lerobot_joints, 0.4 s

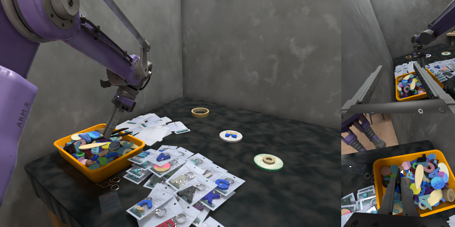R joints 17 38 111 28 105 49, 486 -234 115, -25 50 -83, 90 44 0, 13. L joints 3 -7 127 91 51 71, 428 12 323, 66 -75 -8, -75 -63 -21, 80. Torso joints 278. Camera -191 -403 451, 92 -6 -38, -8 -100 -4
{"right_j1.pos": 16.9, "right_j2.pos": 38.4, "right_j3.pos": 110.8, "right_j4.pos": 27.6, "right_j5.pos": 105.4, "right_j6.pos": 48.6, "right_grip.pos": 17, "left_j1.pos": 2.7, "left_j2.pos": -7.1, "left_j3.pos": 127.4, "left_j4.pos": 90.8, "left_j5.pos": 51.2, "left_j6.pos": 71.1, "left_grip.pos": 100, "t1.pos": 278.3}

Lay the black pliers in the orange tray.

{"right_j1.pos": 12.8, "right_j2.pos": 47.5, "right_j3.pos": 106.1, "right_j4.pos": 21.7, "right_j5.pos": 109.9, "right_j6.pos": 36.8, "right_grip.pos": 11, "left_j1.pos": 2.7, "left_j2.pos": -7.1, "left_j3.pos": 127.4, "left_j4.pos": 90.9, "left_j5.pos": 51.3, "left_j6.pos": 71.1, "left_grip.pos": 100, "t1.pos": 278.3}
